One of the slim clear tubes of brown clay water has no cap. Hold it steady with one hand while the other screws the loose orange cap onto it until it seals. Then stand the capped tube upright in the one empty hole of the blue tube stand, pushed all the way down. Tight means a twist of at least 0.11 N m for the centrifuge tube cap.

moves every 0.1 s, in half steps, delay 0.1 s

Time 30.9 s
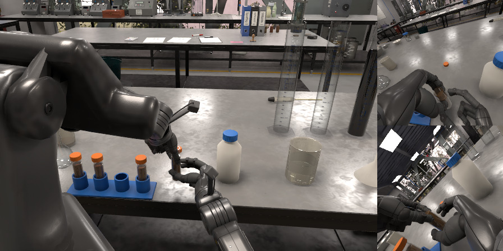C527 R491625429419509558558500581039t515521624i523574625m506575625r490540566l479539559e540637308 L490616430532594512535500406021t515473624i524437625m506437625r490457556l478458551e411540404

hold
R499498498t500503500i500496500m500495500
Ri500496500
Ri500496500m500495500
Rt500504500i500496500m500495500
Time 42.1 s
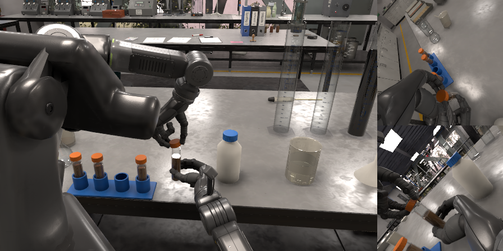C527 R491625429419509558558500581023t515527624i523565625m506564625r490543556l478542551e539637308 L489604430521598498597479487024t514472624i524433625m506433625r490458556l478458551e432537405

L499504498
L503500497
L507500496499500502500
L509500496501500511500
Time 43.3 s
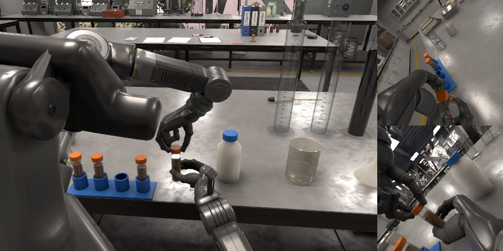C527 R491625429419509558558500581023t514527624i523565625m506565625r490543556l478542551e539638308 L490608430500600500599500487024t514472624i524433625m506433625r490458556l478458551e444539406

hold
Rt503520495i500492498m499488495 L502500499501522498500t502484495i498510497m501507497r500499500l500500501
Rt504529490i499487496m499484492 L501500496501548498500t503475491i498514495m500512495
Rt504530489 L499500496500578500500t504471489i498516495m500513495e457496505
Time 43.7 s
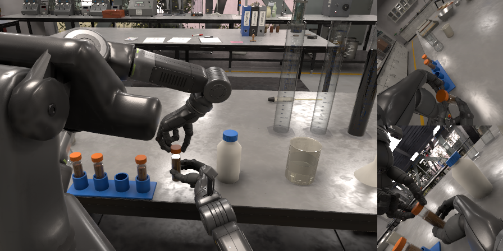C527 R492625429419509558558500581022t515527624i524565625m506564625r490543556l478542551e539638308 L491608430500600500596500473023t515472624i523434625m506433624r490457556l478458551e443538405

Rt504531489i498486496m499483493 L500502494500600500500
L499502496500612500500
L499502496500616500500
L499500496500614500500
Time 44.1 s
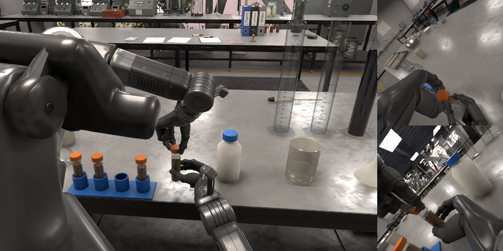C527 R491625429419509558558500581022t515527625i523564625m505563625r490543556l478542551e539637308 L490608430500600500554500416023t515471624i524434625m506433624r490457556l478458551e428539406

L500500494500614500500e386550516
L500502494501616498500
L500502494499616498500
L497500495500612500500
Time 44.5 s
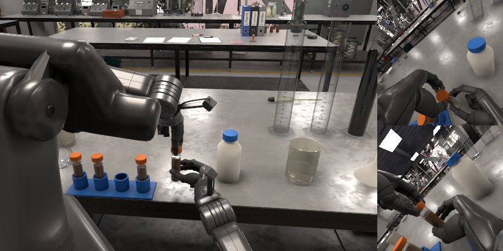C527 R491625429419509558558500581022t515527625i523564625m505563625r490543556l478542551e539638308 L490608429500600500478500402023t515471624i524434625m506433624r490457556l478458551e406550409

L497500495500612500500
L499502496501608498500
Rt503532488m501485493 L499502496501604498500
R501496498 L499502498501600498500
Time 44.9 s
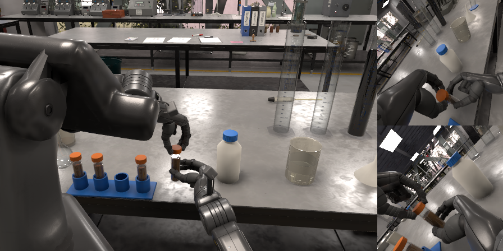C527 R491625429419509558558500581022t515527625i523564625m505563625r490543556l478542551e539638308 L490608429499600500418499443023t515471624i524434625m506433624r490457556l478458551e392566409

L501500498501598498500
L501502498501596498500
L501500498501598498500e525504515
L500502500498600499500
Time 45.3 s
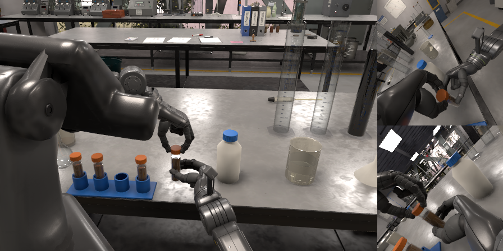C527 R491625429419509558558500581022t514527625i523564625m507563625r490543556l478542551e539638308 L490608429499600501400499506023t515471624i524434625m506433624r490457556l478458551e393569410

L500502500498604499500
L500502500500612500500
L501500498501614498500
L502500499498616499500
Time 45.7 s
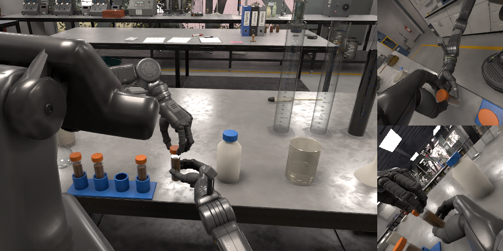C527 R491625429419509558558500581022t514527625i524564625m507564625r490543556l478542551e539638308 L489608430500600501431499573023t516471624i524434625m506433624r490457556l478458551e408563415

L503500497498614499500
Rt505532487m499484492 L503502497500614500500t502472489i497517494l501500499
L501500496500596500500
L501500496500578500500
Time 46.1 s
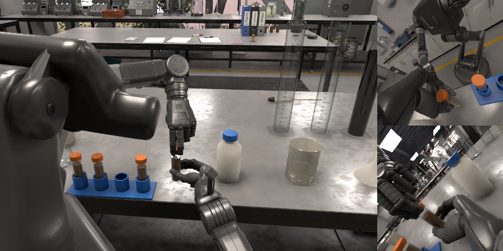C527 R492625429419509558559500581022t515527625i524564625m507563625r490543556l478542551e539638308 L490608430500600500499500600023t516471624i523434625m506434624r490457556l478458551e428560417

L499500498500566500500e555486496
L499502498500562500500
Rm498486494 L501500498500560500500t498472490m500511496e546482491
L501502496499558502500e540480488
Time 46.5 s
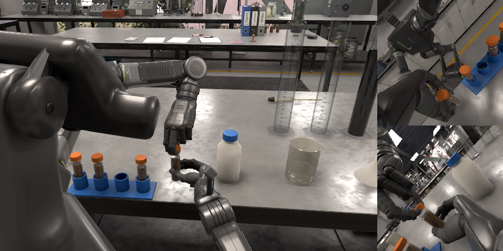C527 R491625429419509559559500581022t516526625i523563625m506562624r490543556l478542551e539638308 L490608430501600500541500591022t519472624i523433625m506435624r490457556l478458551e437557416

L501500498502540501500t496472489
L499500498502520501500
L499500498t494471489i499517495
Rm501488496
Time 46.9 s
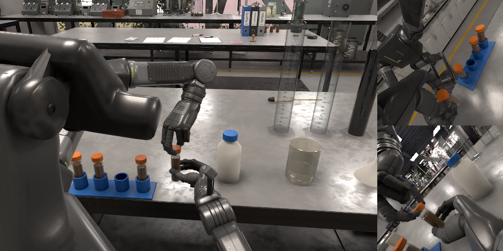C527 R491625429420509559559500581021t516526625i523563625m505562623r490543556l478542551e538638308 L490608430500600500556500583022t519472624i523433625m506435624r490457556l478458551e440555415

hold
Rt501519494i499493498m500493498 Lt492475491i498515496m501508497
Rt500502500i500499500m499499500 Lt491478492i498513496m501506498
Rt500498500i500501500m499501499 Lt493480494i499512497
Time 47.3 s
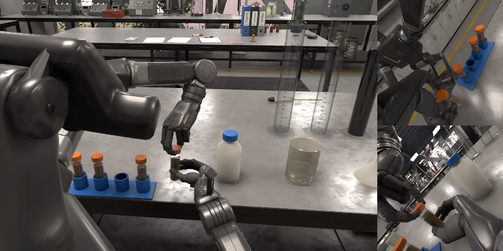C527 R492625429420509559559500581020t516527624i523563625m506562624r490543556l478542551e539638308 L490608430500600500556500583023t514471624i524434625m507433625r490457556l478458551e440555415

Rt500495501i500502500m499502500 Lt501483495i499511497
Rt500495500i500502500m499503500 Lt505484496i498510497
Rt500496500i500502500m500503500 Lt506484496i498508498
Rt500493500i500508500m500509501r500499502l500499501 Lt506484496
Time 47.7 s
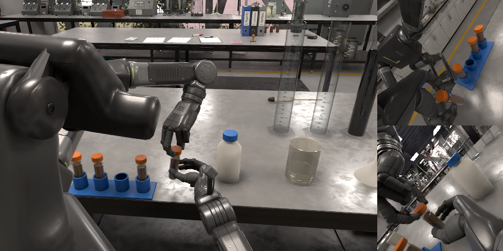C527 R491625429419508558558500581028t515523625i523566625m504565624r490543556l478542551e539638308 L490609430500600500557500582023t510472624i524435625m507432625r490457556l478458551e440555415

Rt500492500i500513500m501512502r500498506l501498505 Lm499508497
Rt500495500i500510500m501510501r500499505l500499504
Ri500503500m501505500r500499503l501498504
Rm501501500r500500502l501498503
